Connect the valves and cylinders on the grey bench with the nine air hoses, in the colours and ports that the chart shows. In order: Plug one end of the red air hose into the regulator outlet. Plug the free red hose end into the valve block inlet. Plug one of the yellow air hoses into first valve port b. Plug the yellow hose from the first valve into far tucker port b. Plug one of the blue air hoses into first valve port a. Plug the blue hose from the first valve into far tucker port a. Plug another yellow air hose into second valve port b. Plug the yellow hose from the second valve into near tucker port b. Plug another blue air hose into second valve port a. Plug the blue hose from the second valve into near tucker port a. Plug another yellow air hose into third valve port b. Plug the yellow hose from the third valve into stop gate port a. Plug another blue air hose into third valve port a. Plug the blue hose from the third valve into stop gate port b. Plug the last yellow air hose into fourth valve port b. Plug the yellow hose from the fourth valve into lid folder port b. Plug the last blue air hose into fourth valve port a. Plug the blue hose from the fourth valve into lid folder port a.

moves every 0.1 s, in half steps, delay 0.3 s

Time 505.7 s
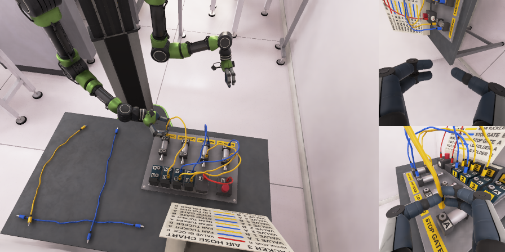C559 R479738381576527441440495420000t500491627i512505632m488511631e361697450 L561718443519547414502588548031t500524629i512476630m488476630e466697487

hold
hold
R498498499
Rt500506497i500492494
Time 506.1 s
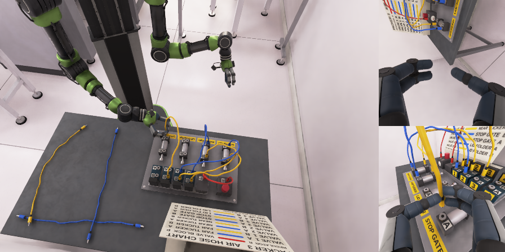C559 R479738381576527441440495420000t500491627i512505632m488511631e361697450 L561718443519547414502588548031t500524629i512476630m488476630e466697487

Rt500507496i500490493m500492496
Rt500508496
Rt500509495i500489492m500491495
hold
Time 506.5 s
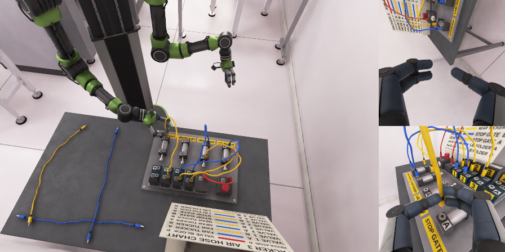C559 R479738381576527441440495420000t500491627i512505632m488511631e361697450 L561718443519547414502588548031t500524629i512476630m488476630e466697487

R499500502499500502500t500509494m500490495
R499502504505498512500t500510494i500489492
R498504506511496524500i500488492
R498504508516496534500
R496506507517496539500
R494504505514498529500
R496502501507500517500
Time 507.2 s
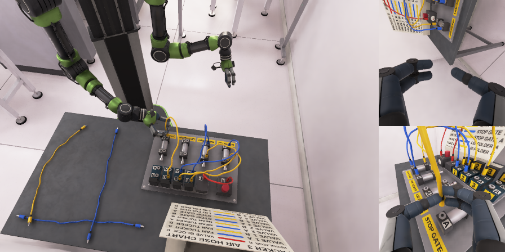C559 R479739382575534443442493419000t500491627i512504632m488511631e361697450 L561718443519547414502588548031t500524629i512476630m488476630e466697487

hold
hold
hold
hold
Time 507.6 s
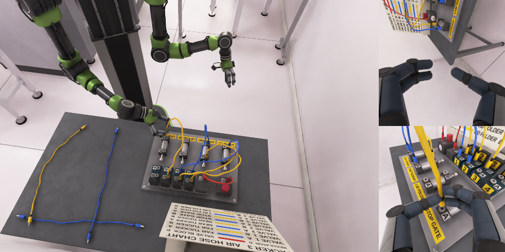C559 R478740382569549447444490418000t500491627i512504632m488511631e362697449 L561718443519547414502588548031t500524629i512476630m488476630e466697487

hold
hold
R497500501
R495504503504500501500
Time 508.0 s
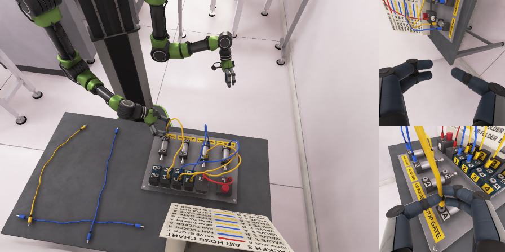C559 R479740382569549447444490418000t500491627i512504632m488511631e362697449 L561718443519547414502588548031t500524629i512476630m488476630e466697487

R495510503506502502500
R495512503506502502500
R497512501
R498510499
R501508498
R501506498
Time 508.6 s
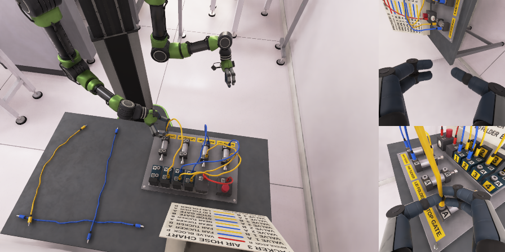C559 R478742382568551447443491418000t500491627i512504632m488511631e362697449 L561718443519547414502588548031t500524629i512476630m488476630e466697487

R500506500
R497506501
R497506501
R497504501
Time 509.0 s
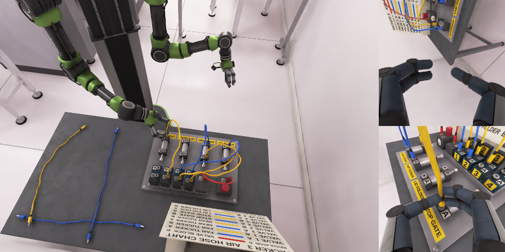C559 R478743382568551447443491418000t500491627i512504632m488511631e363697448 L561718443519547414502588548031t500524629i512476630m488476630e466697487

hold
hold
hold
hold
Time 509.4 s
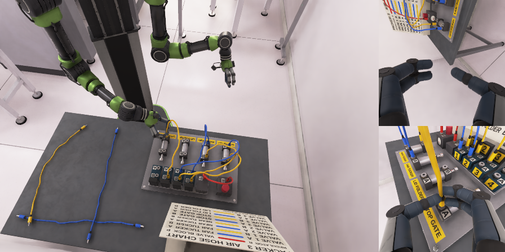C559 R478744382568551447443491418000t500491627i512504632m488511631e363697448 L561718443519547414502588548031t500524629i512476630m488476630e466697487

R499502504
hold
R499504504
R497506503
R497510503
R497512503t500511493i500488491m500488493
R495514503t500513492i500487490m500487493
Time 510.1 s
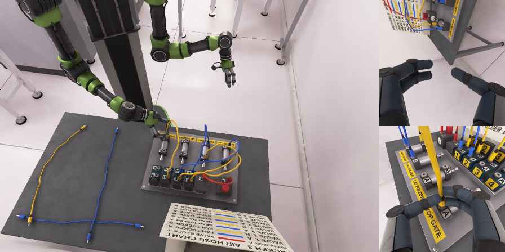C559 R478745382568551447443491418000t500491627i512504632m488511631e363697448 L561718443519547414502588548031t500524629i512476630m488476630e466697487

R494516505502500501500
R494516505
R494516505
R494516505
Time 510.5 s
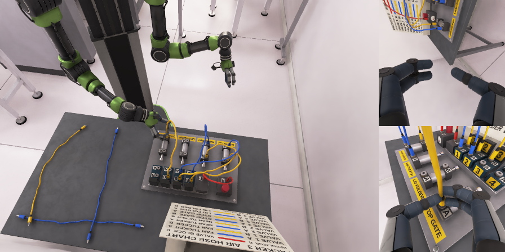C559 R478746382568551447443491418000t500491627i512504632m488511631e363697448 L561718443519547414502588548031t500524629i512476630m488476630e466697487

R495514503
R500512500
R503510499
R503508499
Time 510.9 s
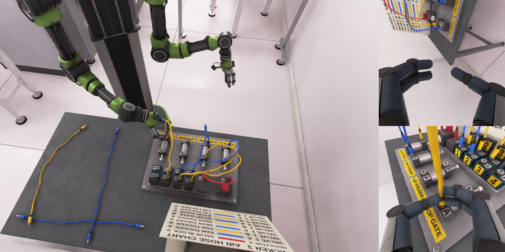C559 R478747383568551447443492418000t500491627i512504631m488512631e363697448 L561718443519547414502588548031t500524629i512476630m488476630e466697487

hold
R500504500
R497504501
hold
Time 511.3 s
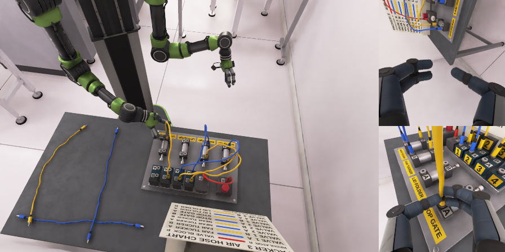C559 R478748382568552448443492418000t500491627i512504631m488512631e364697448 L560718443519547414502588548031t500524629i512476630m488476630e466697487

hold
hold
R497500501
R497496501t500512492
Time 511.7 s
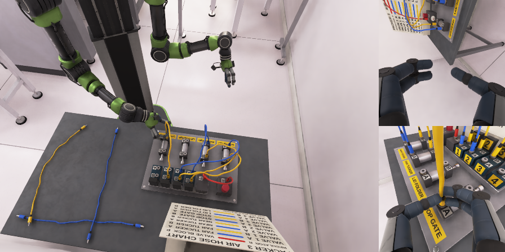C559 R478748382568552448443492418000t500491627i512504631m488512631e364697448 L561718443519547414502588548031t500524629i512476630m488476630e466697487

Rt500506495i500495494m500492495
Rt500495500i500509498m500503498
Rt500487502i500513499m500510499
Rt500485503i500517499m500511500
Rt500488503i500515500m500510501
Rt500495501i500508500m500504501
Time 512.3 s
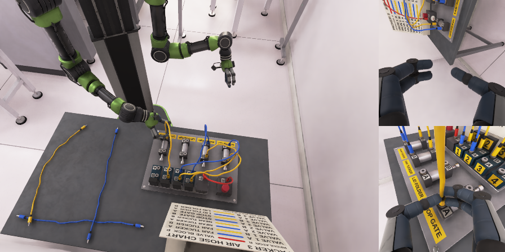C559 R478748382567552448443492418003t500490626i512508631m488512630e364697448 L561718443519547414502588548031t500524629i512476630m488476630e466697487

hold
R497496501
R492478506
R483462514t500496500i500504500m500504500
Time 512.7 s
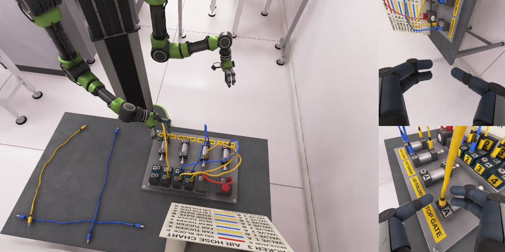C559 R478747382568552448443492418029t500476629i512523630m488523631e364697448 L561718443519547414502588548031t500524629i512476630m488476630e466697487

R472452523t500491500i500509500m500509500
R461456532t500496500i500504500m500504500
R447460542t500490504i500510504m500510504
R432466550t500495504i500503500m500504500
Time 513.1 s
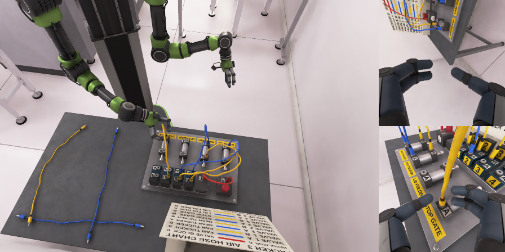C559 R477744383568552448443492418032t500475629i512524630m488524631e361697450 L561718443519547414502588548031t500524629i512476630m488476630e466697487

R415466557508506502500t500489511i500511511m500511511
R401466557517512505500t500491513i500511514m500511514
R388472545532524510500m500510512
R379480525543536516500t500499501i500500501m500501500
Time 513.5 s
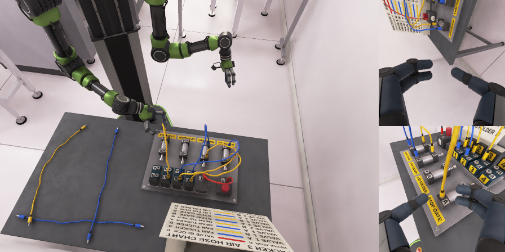C559 R469738390567552448443492418050t500465633i512532632m488532633e351694458 L561718443519547414502588548031t500524629i512476630m488476630e466697487

R378490508551544518500t500502496i500496496m500497496
R380498496554548521500t500503495i500496495m500496495
R384504489554550523500t500504493i500496493m500496493
R387506488553550525500t500508489i500493489m500492489
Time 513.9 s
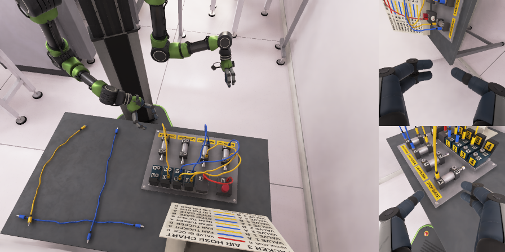C559 R450734396557565450433502426066t500458643i512541644m488541644e341689469 L560718443519547414502588548031t500524629i512476630m488476630e466697487

R389506486550552526500t500505497i500499500m500499500
R391508487550552526500t500507498i500496499m500495499
R393514488550552526500t500505497i500495497m500494497
R397520489550552526500t500509496i500490494m500490494
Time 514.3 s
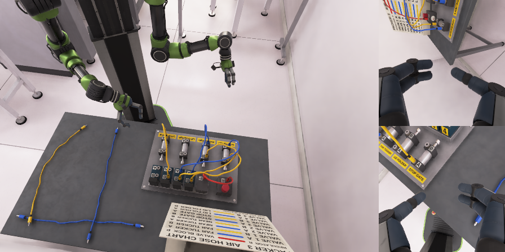C559 R431735395535584460415511449051t500465633i512534634m488534634e345687478 L561718443519547414502588548031t500524629i512476630m488476630e466697487

R404538491551552524500i500492495m500492495
R415556490549550524500t500505497i500496497m500496497
R439570494540542519500t500511494i500491496m500491496
R462572494527530515500t500501500i500498500m500499500
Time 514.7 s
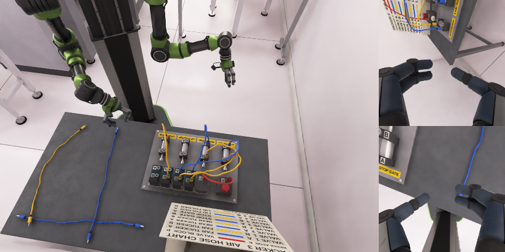C559 R414737394514597479403509478038t500473631i512528632m488527632e354689480 L561718443519547414502588548031t500524629i512476630m488476630e466697487

R482552498514516509500t500498501m500500501
hold
hold
hold
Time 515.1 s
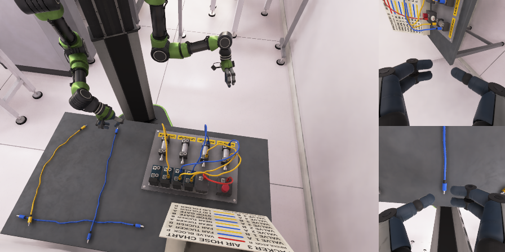C559 R404748393501600498400501501025t500479628i512522629m488522629e359691476 L561718443519547414502588548031t500524629i512476630m488476630e466697487

R499500502500500500500
hold
R497514501500502500500
R497536501500504500500
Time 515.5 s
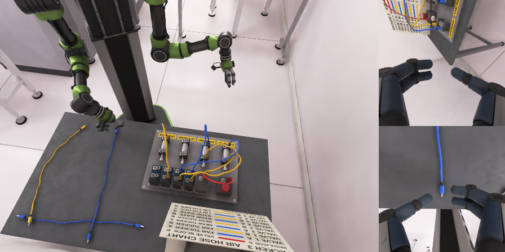C559 R404750393500600500400500503031t500475629i512523631m488523630e359691476 L561718443519547414502588548031t500524629i512476630m488476630e466697487

R497562501502508501500
R499580502503508499500
R499582502
R497570501500504500500
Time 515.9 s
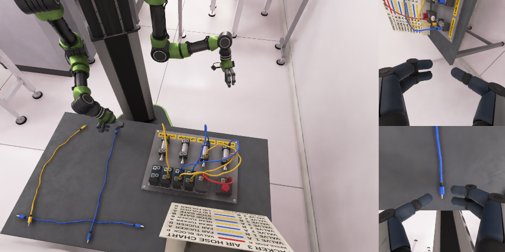C559 R404755393500600500400500505031t500475629i512523631m488523630e359691476 L561718443519547414502588548031t500524629i512476630m488476630e466697487

R498548499498502499500
R498526499
hold
hold
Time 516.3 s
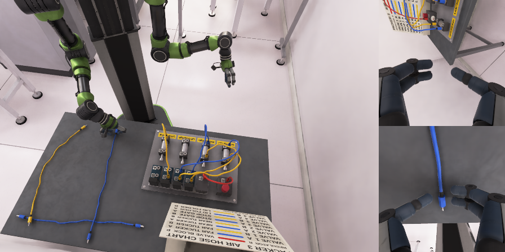C559 R404766393500600501400500508031t500475629i512523631m488523630e360692474 L561718443519547414502588548031t500524629i512476630m488476630e466697487

hold
Rt500500501
Rt500504501i500495500m500495500
hold
Rt500504500i500495500m500495500
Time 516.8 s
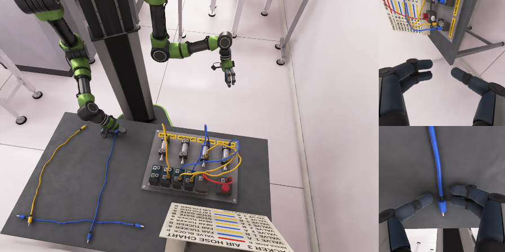C559 R404768393501600500400500508030t500476629i512523631m488523630e360692474 L561718443519547414502588548031t500524629i512476630m488476630e466697487

Rt500505500i500495500m500495500
Ri500495500m500495500
Rt500504501i500495500m500495500
Rt500504501i500495500m500495500
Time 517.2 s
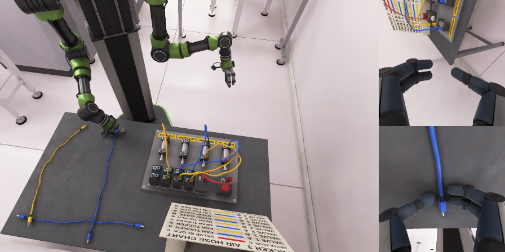C559 R404768393501600500400501508021t500480629i512518631m488518630e360692474 L561718443519547414502588548031t500524629i512476630m488476630e466697487

Rt500504501i500495500m500495500
Rt500504500i500495500m500495500
Rt500505500i500495500m500495500
Rt500500501i500495500m500500499
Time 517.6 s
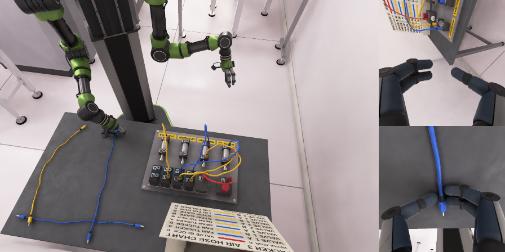C559 R404767393501600500400501508010t500485629i512512631m488512631e360692474 L561718443519547414502588548031t500524629i512476630m488476630e466697487

Ri500495500m500501500
Ri500494499
Rt500499500i500494499
R499502502i500494499
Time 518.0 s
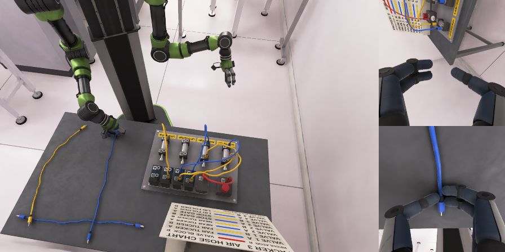C559 R404767393500600500400500508005t500487629i512508631m488511631e360692474 L561718443519547414502588548031t500524629i512476630m488476630e466697487

Rt500503499i500497498m500497499
Rt500509495i500493495m500493496
Rt500515490i500490492m500488493
R499496502t500516489i500488491m500488493
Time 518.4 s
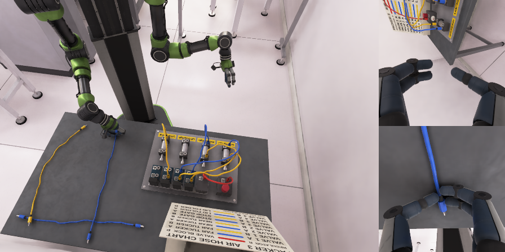C559 R403767393500600500400500508005t500486629i512505632m488512631e360692474 L561718443519547414502588548031t500524629i512476630m488476630e466697487

R497488501
R497476501i500489493
R497462501t500514491
R500450500
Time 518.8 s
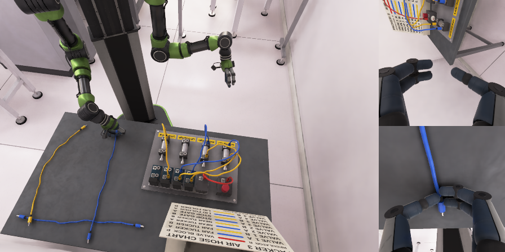C559 R404767393500600500400500508001t500489628i512504630m488509629e360692474 L561718443519547414502588548031t500524629i512476630m488476630e466697487

R500444500
R500452500
hold
R499486502
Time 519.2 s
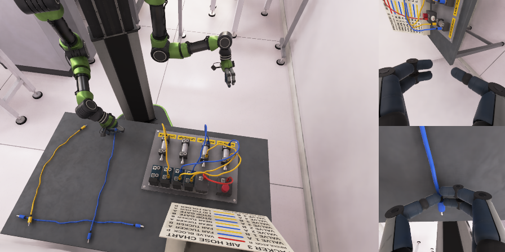C559 R404760393500600500400500508000t500489628i512505630m488509629e359691475 L561718443519547414502588548031t500524629i512476630m488476630e466697487

Ri500488492
hold
hold
hold
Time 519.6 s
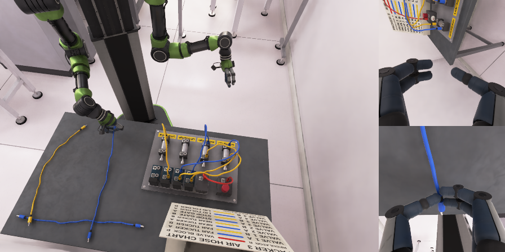C559 R404757393500600500400500508000t500489628i512505630m488509629e359691476 L561718443519547414502588548031t500524629i512476630m488476630e466697487

hold
hold
R500500500
hold
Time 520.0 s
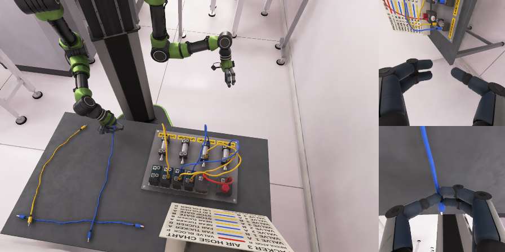C559 R404757393500600500400500508000t500490627i512505630m488509629e359691476 L561718443519547414502588548031t500524629i512476630m488476630e466697487

hold
hold
hold
hold
hold
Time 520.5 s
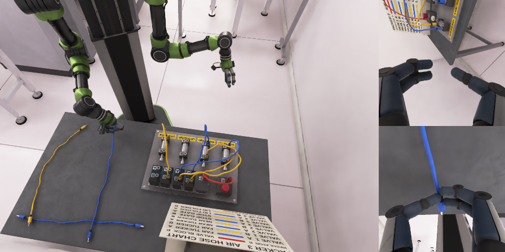C559 R404757393500600500400500508000t500490627i512505630m488509629e359691476 L561718443519547414502588548031t500524629i512476630m488476630e466697487

hold
hold
hold
hold
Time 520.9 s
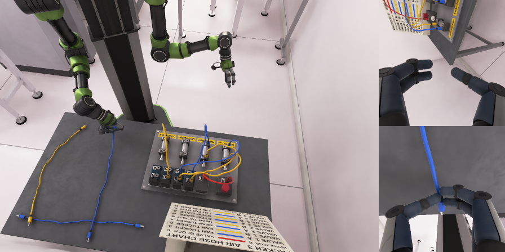C559 R404757393500600500400500508000t500490627i512505630m488509630e359691476 L561718443519547414502588548031t500524629i512476630m488476630e466697487

hold
hold
hold
hold
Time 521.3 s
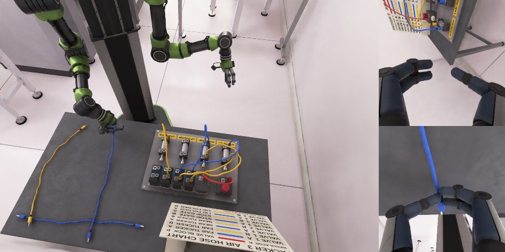C559 R404757393500600500400500508000t500490627i512505630m488509630e359691476 L561718443519547414502588548031t500524629i512476630m488476630e466697487

hold
hold
hold
hold
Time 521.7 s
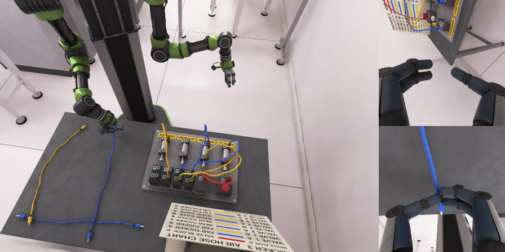C559 R404757393500600500400500508000t500490627i512505630m488509630e359691476 L561718443519547414502588548031t500524629i512476630m488476630e466697487

hold
hold
hold
hold
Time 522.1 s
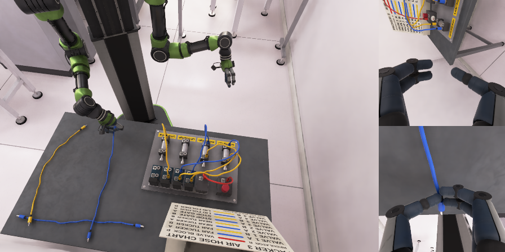C559 R404757393500600500400500508000t500491627i512505630m488509630e359691476 L561718443519547414502588548031t500524629i512476630m488476630e466697487

hold
hold
Rm500489494
hold
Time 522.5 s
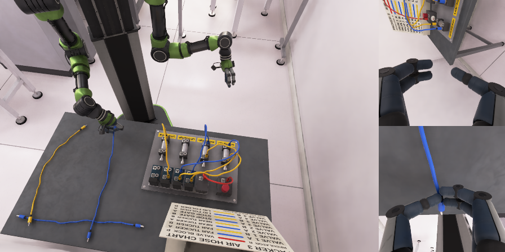C559 R404757393500600500400500508000t500491626i512505631m488509630e359691476 L561718443519547414502588548031t500524629i512476630m488476630e466697487

R495482503490500499500
R487452508473500498500
R478416516456500495500
R471388520439502494500
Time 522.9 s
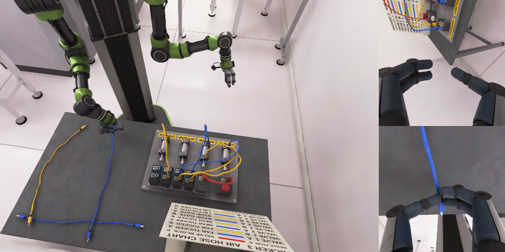C559 R404757393500600500400500508000t500491626i512505631m488509630e359691476 L561718443519547414502588548031t500524629i512476630m488476630e466697487

R464370522430502495500i500487491
R459364523425502498500
R450380520429500505500
R435410520434498517500
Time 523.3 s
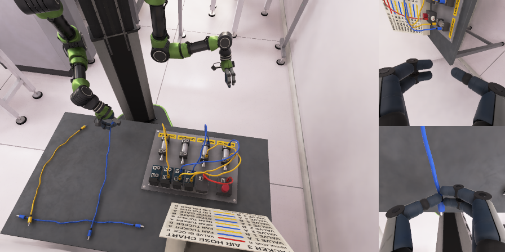C559 R401744395503597477400505508000t500491626i512505632m488509630e352681493 L561718443519547414502588548031t500524629i512476630m488476630e466697487

R435440520447498523500
R452460521464498522500e392426517
R469470524482498517500i500486490e356448464
R483474522492498512500e324464412
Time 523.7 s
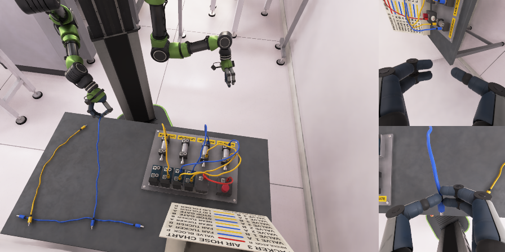C559 R393725398500582442400504506000t500491626i512505632m488509630e342663510 L561718443519547414502588548031t500524629i512476630m488476630e466697487

R491476516494498506500e331472389
R496480507e366482391
R497486503e418490420
Re459496456
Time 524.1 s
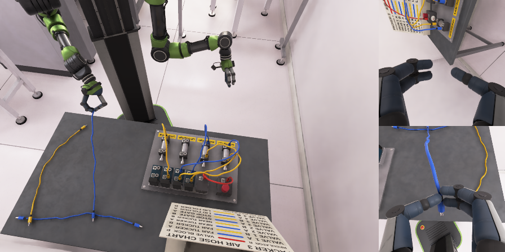C559 R387720401493574434400495504000t500491626i512505632m488509630e317656501 L561718443519547414502588548031t500524629i512476630m488476630e466697487

R500496500
hold
hold
hold
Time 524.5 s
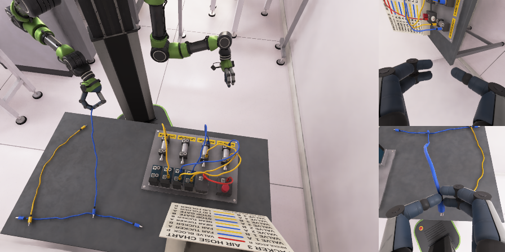C559 R387718402493573432400495504000t500491626i512505632m488509630e307655491 L560718443519547414502588548031t500524629i512476630m488476630e466697487

hold
hold
hold
Rt500513492
